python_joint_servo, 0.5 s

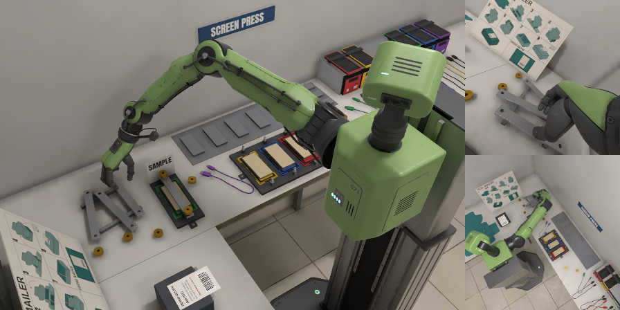R joints -50 111 73 26 108, 486 -548 87, 0 8 -100, 99 13 1, 34, tips 15 22 124, 24 71 125, 6 71 125, -10 40 66. Torso joints 651. Base. Camera 685 442 1128, -37 -61 -70, -86 52 -1
arm.servo_j([-0.865, 1.942, 1.267, 0.455, 1.891])
arm.gripper.move(0.034)
arm.move_thumb(0.015, 0.022, 0.124)
arm.move_index(0.024, 0.071, 0.125)
arm.move_middle(0.006, 0.071, 0.125)
arm.move_ring(-0.010, 0.040, 0.066)
torso.move(0.651)
base.move(0.000, 0.000, 0.000)

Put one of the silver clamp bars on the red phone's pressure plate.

arm.servo_j([-0.857, 1.945, 1.253, 0.482, 1.895])
arm.move_index(0.024, 0.072, 0.125)
torso.move(0.609)
